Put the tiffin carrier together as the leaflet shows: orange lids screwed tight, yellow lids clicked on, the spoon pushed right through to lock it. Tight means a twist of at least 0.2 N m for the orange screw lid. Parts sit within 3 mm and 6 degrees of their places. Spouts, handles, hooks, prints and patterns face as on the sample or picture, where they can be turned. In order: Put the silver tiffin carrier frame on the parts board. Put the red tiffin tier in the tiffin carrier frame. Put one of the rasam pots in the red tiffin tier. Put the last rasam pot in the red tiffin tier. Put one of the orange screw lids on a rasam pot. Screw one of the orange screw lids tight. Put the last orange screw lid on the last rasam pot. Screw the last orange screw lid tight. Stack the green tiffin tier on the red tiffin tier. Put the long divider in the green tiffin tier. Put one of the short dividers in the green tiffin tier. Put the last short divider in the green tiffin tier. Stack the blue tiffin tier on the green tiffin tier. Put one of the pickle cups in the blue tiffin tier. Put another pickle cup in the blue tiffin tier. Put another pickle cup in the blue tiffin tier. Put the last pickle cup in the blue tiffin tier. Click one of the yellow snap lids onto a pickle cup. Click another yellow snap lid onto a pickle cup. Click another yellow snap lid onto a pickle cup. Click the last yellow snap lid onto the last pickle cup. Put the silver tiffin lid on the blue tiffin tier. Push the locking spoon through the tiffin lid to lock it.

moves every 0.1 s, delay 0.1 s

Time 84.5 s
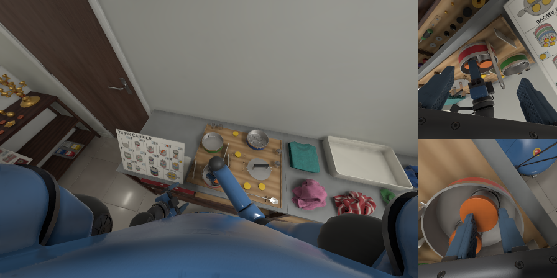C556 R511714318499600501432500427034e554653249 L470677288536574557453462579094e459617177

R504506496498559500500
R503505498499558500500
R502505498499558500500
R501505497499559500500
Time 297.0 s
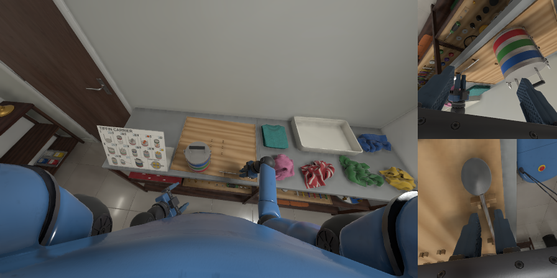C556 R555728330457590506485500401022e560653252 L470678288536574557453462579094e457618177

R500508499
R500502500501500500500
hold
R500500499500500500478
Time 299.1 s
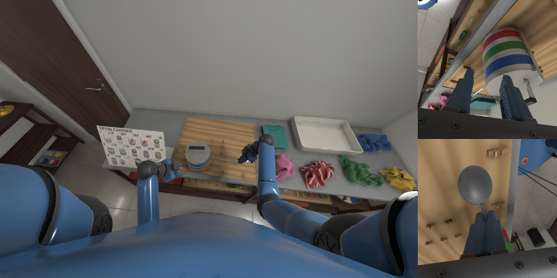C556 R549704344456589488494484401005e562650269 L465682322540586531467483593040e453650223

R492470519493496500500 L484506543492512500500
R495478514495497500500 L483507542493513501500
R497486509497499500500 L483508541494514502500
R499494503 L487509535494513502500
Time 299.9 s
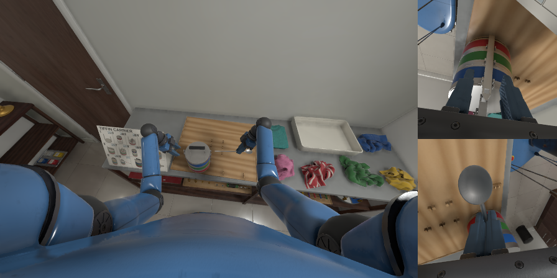C556 R546692352456587477499474403005e563643286 L456691352544590500500500600040e445650274

L510510500
L506506499
hold
L500499500
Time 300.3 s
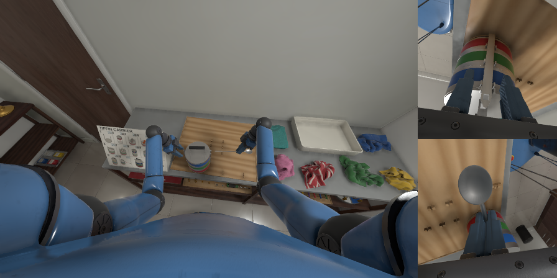C556 R546692352456587477499474403005e562643286 L460695352544590500500500600040e446650274

L500499500
hold
hold
R497500499 L503503500500501500500
R493500499 L506506500
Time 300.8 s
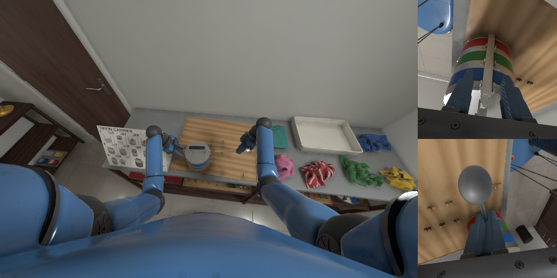C556 R546692352456587477499474403005e562643286 L460694352544590500500500600040e446650274

R491499499500501501500 L507506500
R492499499 L506506500
R496500499500500501500
L501501500
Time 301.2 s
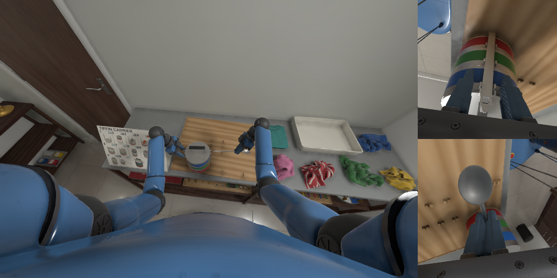C556 R543692351455587478499474403005e561643285 L463697352544590500501500600040e447650273

hold
R500499500
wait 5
R498499500
R495499500
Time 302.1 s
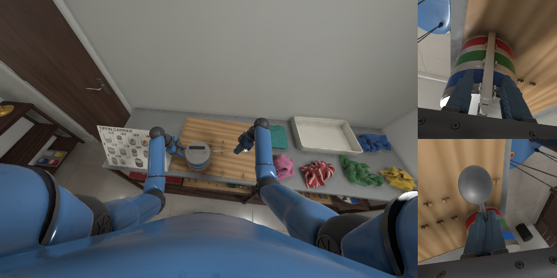C556 R543692351455586477499474403005e561643285 L463698353544590500501500600040e447650274

R494499500
R494500499
R494500499
R494500500
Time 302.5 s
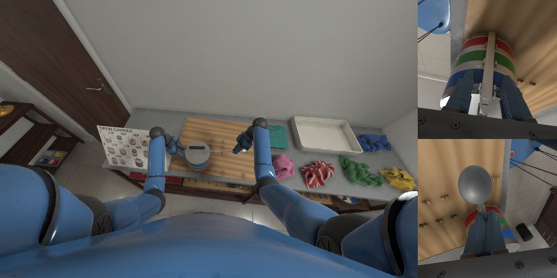C556 R541691352455586477499474403005e561643285 L463698352544590500501500600040e447650273

R495500500
hold
hold
R493500500
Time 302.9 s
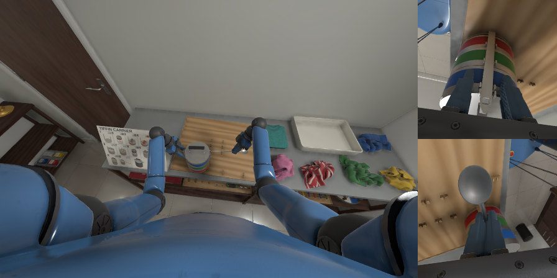C556 R539691352455586477499474403005e560643285 L462697353543590500500500600040e446650274

R491500500
R491500500
hold
hold
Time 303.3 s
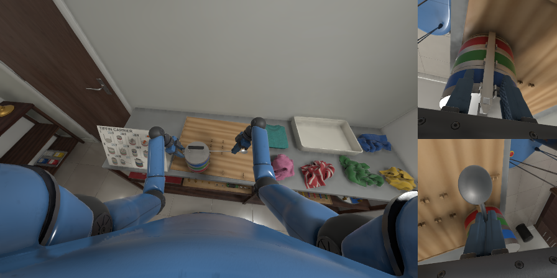C556 R539691352456587477499474403005e560643285 L461697353543591500500500600041e446650274

R498501499
R503500499
R507500499
R509500499
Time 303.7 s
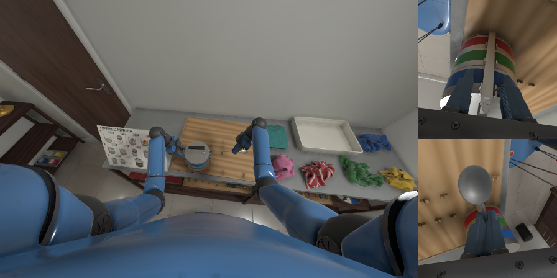C556 R540691351455586477499474403005e561643285 L463698353543590500500500600040e447650273

R507500500
R504500500
hold
hold
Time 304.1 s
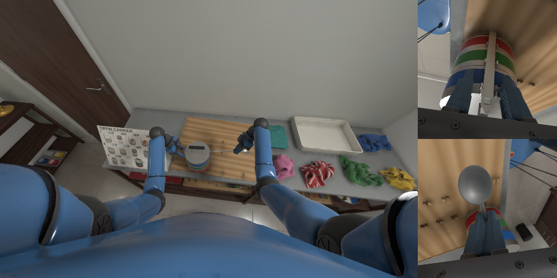C556 R542691351455586477499474403005e561643285 L462698353543590500500500600040e447650273

hold
R498500499501501500500
R497501499501502500500
R496501499
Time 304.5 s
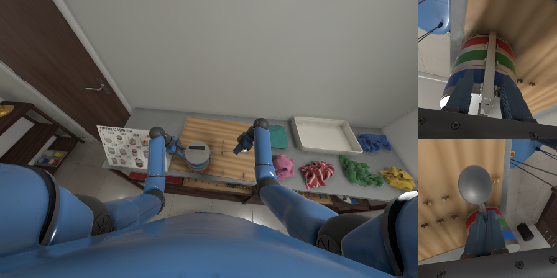C556 R542692351455587478498475403005e561643285 L463698353543590500500500600040e447650273

R495500499
R494499500
R495499500
hold
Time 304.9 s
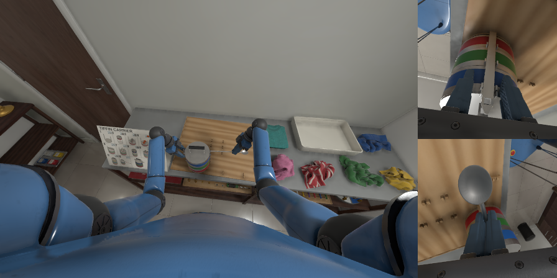C556 R540692351455587479497475403005e560644284 L462698353543590500500500600040e447650273

R496500500
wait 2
R493500500
R490500501
hold
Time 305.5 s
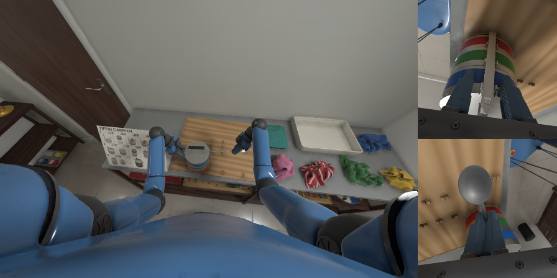C556 R539692351455587479497475403005e560644284 L462698353543590500500500600041e446650274

R492500500
L505500499
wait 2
R496500499
R500500499
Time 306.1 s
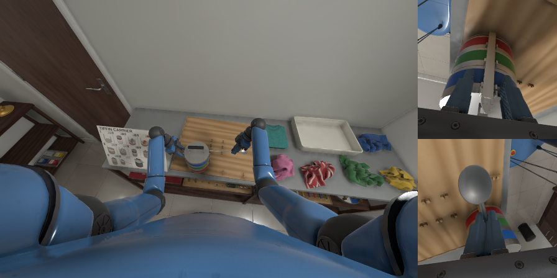C556 R538692351456587479497475403005e560644284 L461697353542591500500500600041e446650274

R502500500
R505500500
R508500500
R508500500
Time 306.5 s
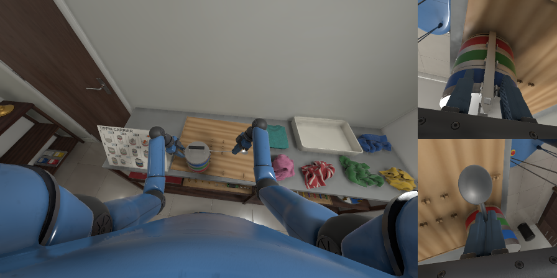C556 R540692351455587479497475403005e561644284 L463697353543590500500500600040e447650273

R505499500
hold
hold
R500500499
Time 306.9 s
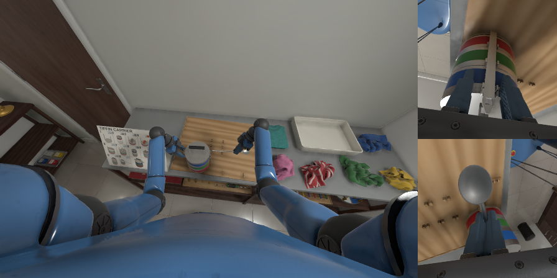C556 R542692351455587479497475403005e561644284 L463697353543590500500500600040e447650273

hold
hold
hold
R501500500
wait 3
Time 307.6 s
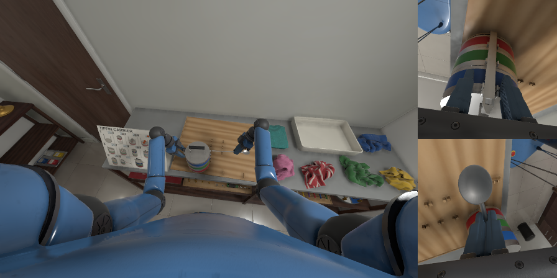C556 R542692351455587479497475403005e561644284 L463697353544590500501500600040e447650273

R500499498500500499500
R499498497499500497500
R497499497
R496499499
R496499500
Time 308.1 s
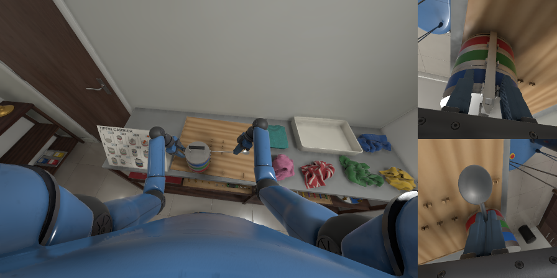C556 R541692351457588478497474403005e561644284 L463697353544590500501500600040e447650273

R496499500
R495500500
R495500500
hold
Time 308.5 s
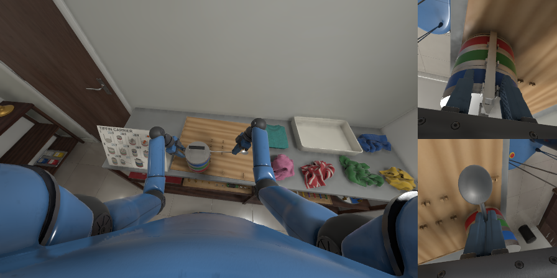C556 R539692350457588478497474403005e560644284 L463697353543590500501500600040e447650273

hold
hold
R496500500
R494500500
R494500500
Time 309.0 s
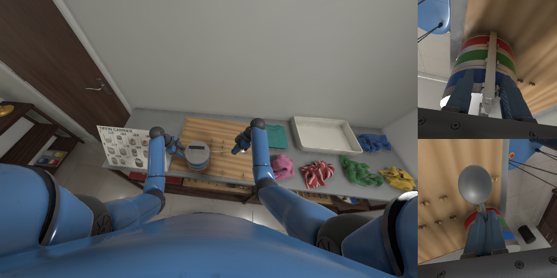C556 R539692351457588478497474403005e559644284 L463697353543590500500500600040e447650274

R494500500
R495500500500501500500
hold
hold
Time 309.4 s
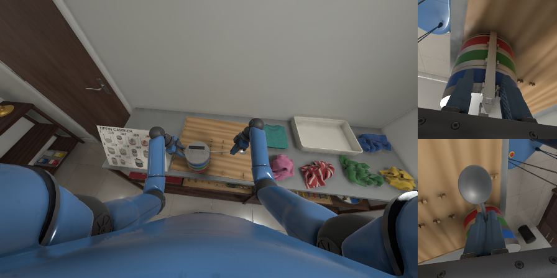C556 R537692350457588478497474404005e559644284 L463697353543590500500500600040e447650274

hold
R493500501
R487500501
R484500501
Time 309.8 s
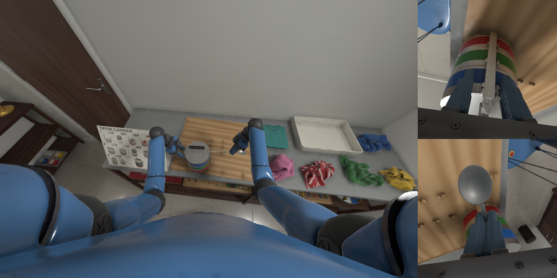C556 R535692351457588478497474404005e558644284 L462697353543590500500500600040e446650274

R484500501
R483500501
R482500501
R481500501
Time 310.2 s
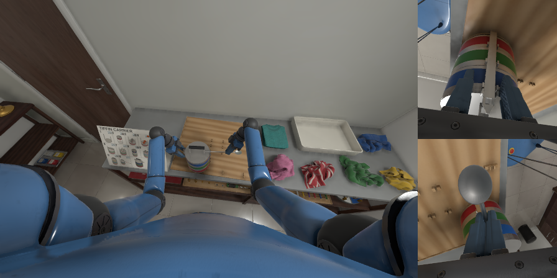C556 R529692351458588478497474404005e556644284 L462697353543590500500500600040e447650274

R479500501
R478500502
R477500502
R478499501
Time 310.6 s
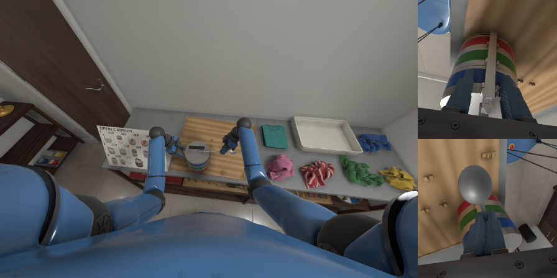C556 R522692351458588478497474404005e553644285 L462697353543590500500500600040e447650274

R478499502
R480500502
R483499501501501501500
R486499501
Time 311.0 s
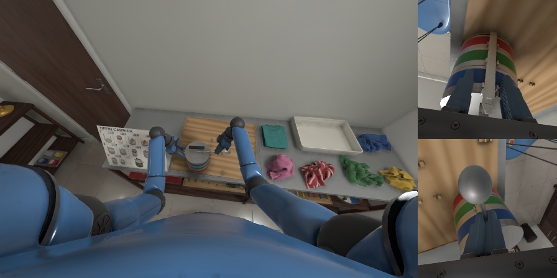C556 R513692351458588478496474404005e550643286 L462697353543590500500500600040e447650274

R488499501
R492499501
hold
hold
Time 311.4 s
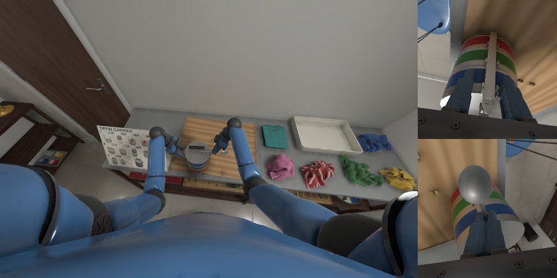C556 R509692351458588478496474403005e549643286 L463697353543590500500500600040e447650274

hold
R499499500500500500537
R500500499
hold
R502500499501500501500
R510499499505500500500
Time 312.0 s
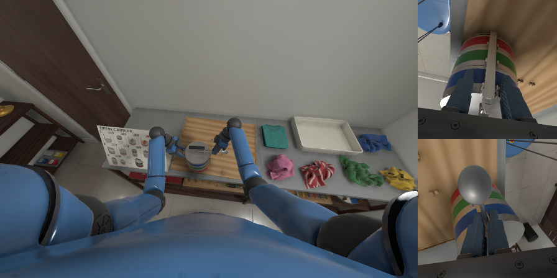C556 R509692351458588478496474403017e549643285 L463697353544590500501500600040e447650273

R520500499510500500500
R528501499513500501500
R530500499514500501500
R524500499512500500500
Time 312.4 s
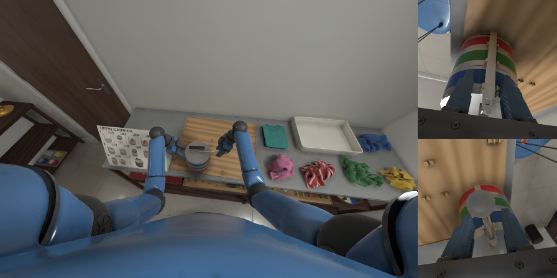C556 R517692351457590490496487401042e553647278 L463698352544590500501500600040e447650273

R515500499508500500500
R507500500
hold
R501500500500500500500
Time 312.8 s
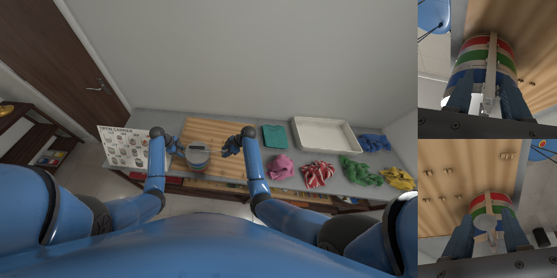C556 R524692351457590502496500400042e556649271 L463697353544590500501500600040e447650274

R500500500500500500460
R500500499500500500460
R500499499500500500460
hold
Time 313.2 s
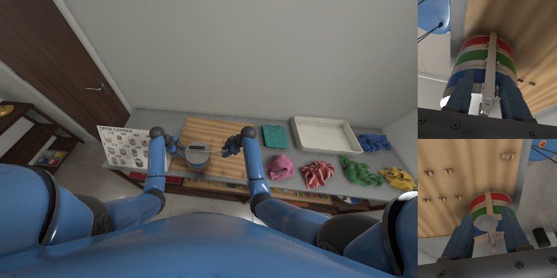C556 R524692351457590502496500400042e556649271 L463698353544590500501500600040e447650273

R501500500500500500469
hold
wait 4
R501500501
hold
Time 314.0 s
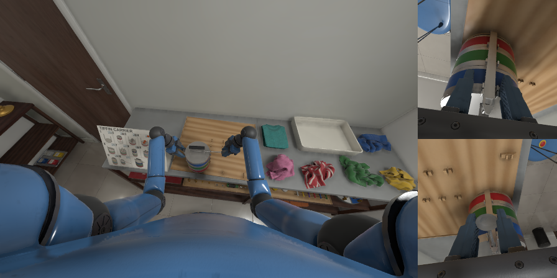C556 R524692351456590502496500400029e556649271 L463697353544590500501500600040e447650274

hold
hold
R493500501
R486500502
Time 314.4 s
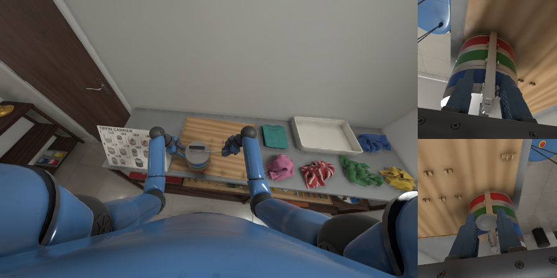C556 R524692351457590501497500400029e556649271 L463697353544590500501500600040e447650274

R482499502
R480499502
R479499502
R479499502
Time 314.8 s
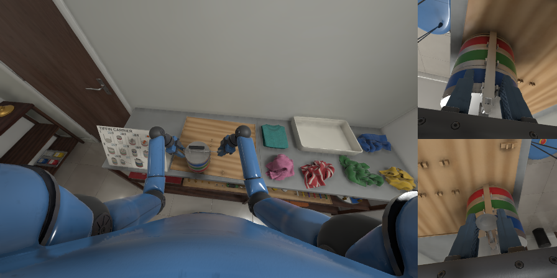C556 R517692351457590501496500400029e553649272 L462697353543590500500500600040e447650274

R482499502
R483498502
R483499502
R483499501
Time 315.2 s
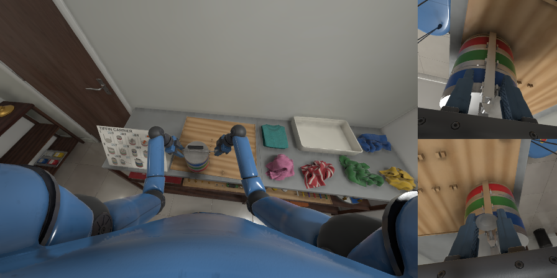C556 R513692352459591501496500400029e551648273 L461697353542591501499500600041e446650274

R483500500
hold
hold
hold
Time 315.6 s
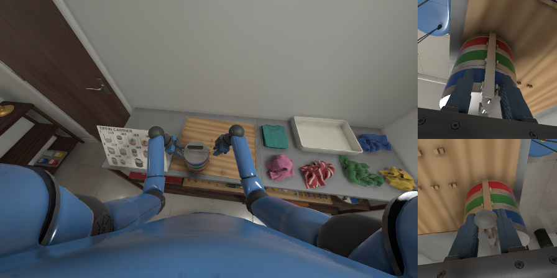C556 R511692352459591501495500400030e551648274 L461697353542591501499500600041e446650274

R494500500
R497500500
R499499500
R501498500501499502500
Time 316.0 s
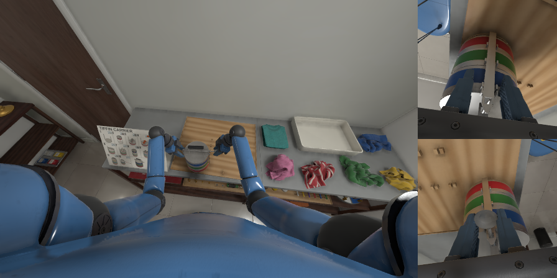C556 R512692352458591501496500400029e552648273 L462697353542591500499500600041e447650273

R501498500
hold
hold
hold
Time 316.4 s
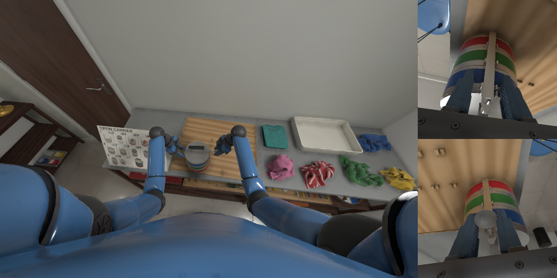C556 R513692352457590502496500400029e552648273 L462697353543590500500500600040e447650273

hold
R501499499
R504499499
R504499499
R504499498
